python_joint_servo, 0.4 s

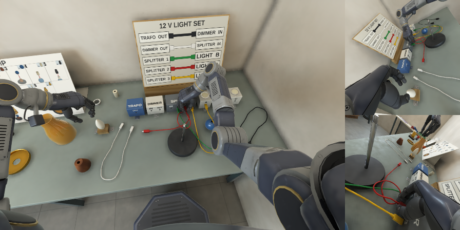R joints 2 44 8 46 31 -97 -96, 546 -142 45, -4 0 -100, -3 100 0, 6, tips 17 35 124, 25 54 126, 7 58 126, -10 43 56, -22 42 51. L joints 68 50 -62 94 75 -88 -43, 467 278 188, 0 0 -100, -57 82 0, 28, tips 15 -25 125, 24 -68 126, 6 -69 125, -10 -40 66, -21 -39 60. Torso joints 620. Base. Camera 100 -8 688, 55 -8 -83, -14 -99 0
right.servo_j([0.034, 0.774, 0.134, 0.803, 0.540, -1.701, -1.670])
right.gripper.move(0.006)
right.move_thumb(0.017, 0.035, 0.124)
right.move_index(0.025, 0.054, 0.126)
right.move_middle(0.007, 0.058, 0.126)
right.move_ring(-0.010, 0.043, 0.056)
right.move_little(-0.022, 0.042, 0.051)
left.servo_j([1.179, 0.875, -1.076, 1.639, 1.307, -1.535, -0.758])
left.gripper.move(0.028)
left.move_thumb(0.015, -0.025, 0.125)
left.move_index(0.024, -0.068, 0.126)
left.move_middle(0.006, -0.069, 0.125)
left.move_ring(-0.010, -0.040, 0.066)
left.move_little(-0.021, -0.039, 0.060)
torso.move(0.620)
base.move(0.000, 0.000, 0.000)

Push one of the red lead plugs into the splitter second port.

right.servo_j([0.042, 0.832, 0.132, 0.711, 0.535, -1.657, -1.691])
right.gripper.move(0.000)
right.move_thumb(0.017, 0.058, 0.115)
right.move_index(0.021, 0.042, 0.120)
right.move_middle(0.006, 0.045, 0.119)
right.move_ring(-0.011, 0.042, 0.056)
left.servo_j([1.171, 0.879, -1.075, 1.628, 1.307, -1.531, -0.759])
left.gripper.move(0.029)
left.move_index(0.023, -0.069, 0.126)
left.move_ring(-0.010, -0.040, 0.065)
